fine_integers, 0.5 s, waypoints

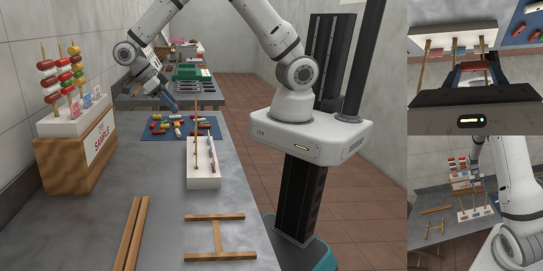R 387 -247 186, -51 39 -77, -62 -79 1, 59. Base. Camera 908 454 451, -63 -67 -39, -73 68 1
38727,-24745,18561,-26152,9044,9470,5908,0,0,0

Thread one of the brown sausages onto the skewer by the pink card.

45476,-9511,26097,-25899,9287,9415,5225,-9,-1,0
